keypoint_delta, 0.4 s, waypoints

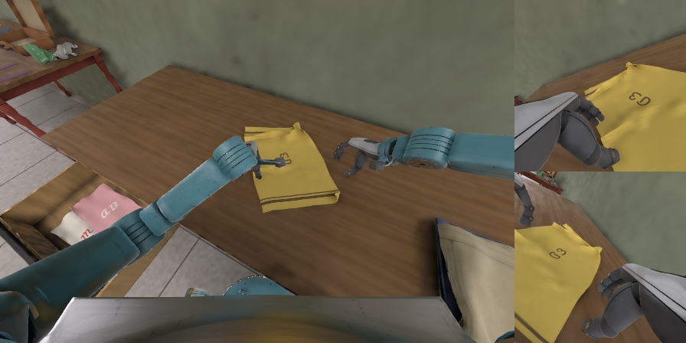R 277 442 336, -18 98 0, -17 -3 98, 55, tips 15 13 124, 21 84 125, 5 82 125. L 0 447 333, 23 97 6, 15 3 -99, 55, tips 15 -11 125, 21 -81 126, 4 -82 125. Base. Head 0 55. Camera 1289, 0 82 57, 100 0 0

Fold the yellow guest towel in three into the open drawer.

R451495513532502510536505493t501501500i500496500m500497500 L525495493455504497458508476t500491500i500506500m500505500 B500500500
